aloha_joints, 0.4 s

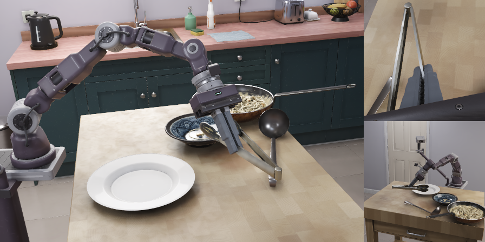R joints -10 49 -34 64 -7 46 55, 683 -220 120, 34 -54 -77, -85 -52 -1, 4. Camera 603 -1133 594, -4 91 -40, 100 2 -5
[-0.177, 0.848, -0.586, 1.118, -0.123, 0.798, 0.960, 0.04]

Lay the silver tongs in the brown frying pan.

[-0.349, 0.722, -0.555, 1.327, -0.144, 0.620, 0.836, 0.00]
